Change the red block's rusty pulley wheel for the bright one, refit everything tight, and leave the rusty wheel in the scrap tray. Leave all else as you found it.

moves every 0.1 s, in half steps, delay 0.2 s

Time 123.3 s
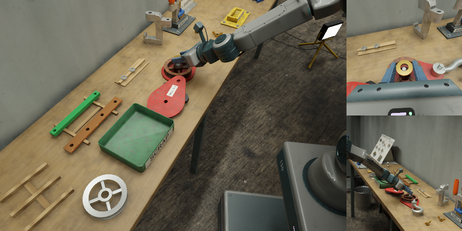C549 R505638445436556553564499577041e614555401

R557502570
R545504556
R525512533
R512522515
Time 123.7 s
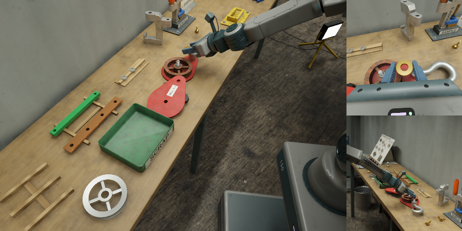C549 R516637459436556553564500577041e622556401

R504526505
R501526502
R500520500
R499516498
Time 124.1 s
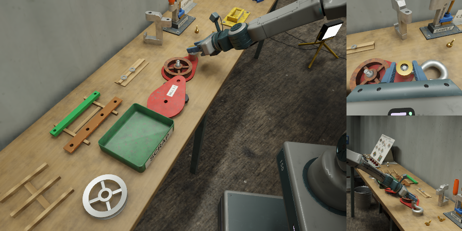C549 R519641464436556553564500577041e624560403

hold
hold
hold
R500502500500500500513
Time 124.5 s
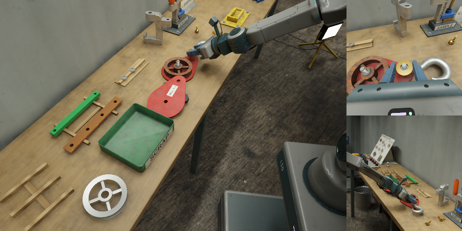C549 R519644464436556553564500577041e625563404

hold
hold
hold
hold
